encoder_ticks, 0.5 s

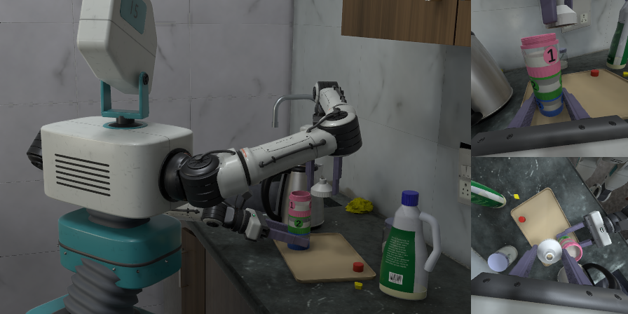R joints 112 43 -100 79 105 -98 -148, 527 -284 189, 0 0 -100, -7 100 0, 62. L joints 48 6 -78 87 -2 -33 -126, 532 -221 31, 62 -73 -30, -76 -65 0, 62. Torso joints 347. Base. Camera -936 -980 657, 81 54 -23, 56 -83 1
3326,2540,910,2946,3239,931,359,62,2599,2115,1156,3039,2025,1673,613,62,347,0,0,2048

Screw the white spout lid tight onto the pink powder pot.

3304,2452,941,2945,3246,939,213,54,2599,2115,1155,3039,2025,1674,613,54,347,0,0,2048
